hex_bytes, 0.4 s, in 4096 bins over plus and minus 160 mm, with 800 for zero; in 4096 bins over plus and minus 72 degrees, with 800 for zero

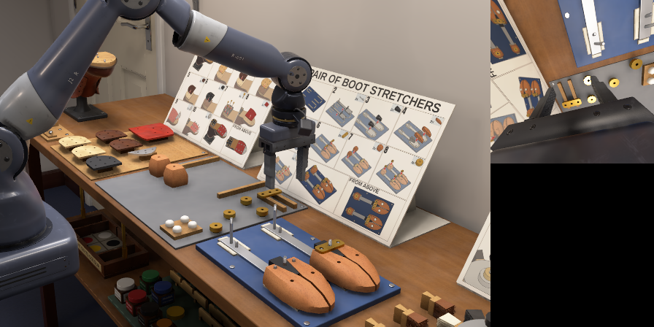R 92 490 1188, 0 100 0, -82 0 -58, 70. Base. Camera 577, 1 36 93, 100 -2 0

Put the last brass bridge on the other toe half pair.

43B6CF9697FD8078005C4800800800
